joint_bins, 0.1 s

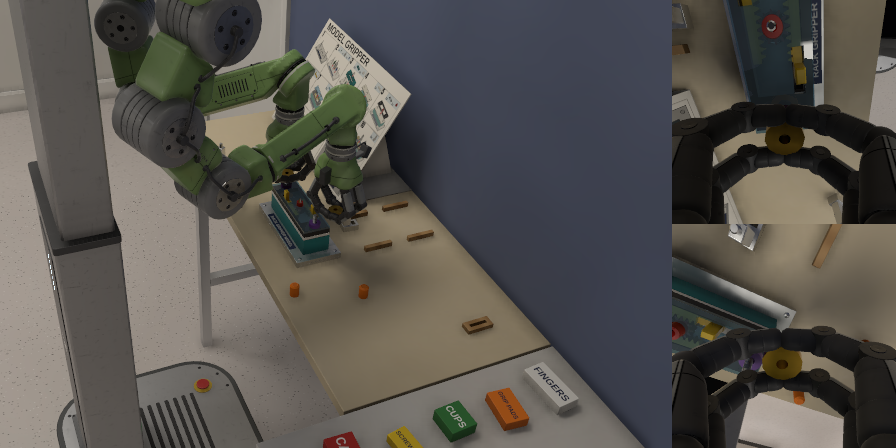R joints -20 -34 55 82 133 129 -141, 371 -91 104, 1 0 -100, 43 -90 1, 0, tips 19 -7 129, 18 5 129, -18 5 129, -18 -7 130. L joints -25 -13 7 117 122 144 139, 336 81 94, 0 1 -100, -99 14 0, 0, tips 18 7 130, 18 -6 129, -18 -6 129, -18 6 129. Torso joints 817. Base. Camera -235 -1213 1050, 38 70 -60, 90 -42 8

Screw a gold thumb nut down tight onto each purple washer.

120 121 132 131 127 129 116 0 128 128 128 128 128 128 128 128 128 128 128 128 128 128 128 128 128 128 128 0 128 128 128 128 128 128 128 128 128 128 128 128 128 128 128 128
